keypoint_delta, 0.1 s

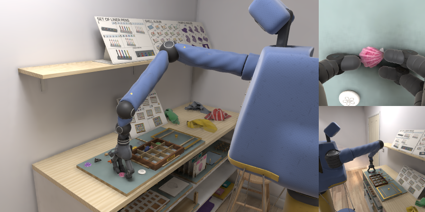R -163 752 1169, -1 100 -1, -63 0 78, 32, tips 0 -29 158, 15 28 160, -15 22 159. Base. Camera 772, 1 30 95, 100 -3 0

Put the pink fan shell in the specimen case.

R499495500491500511510500488t500503498i500494499m500499500 B500500500
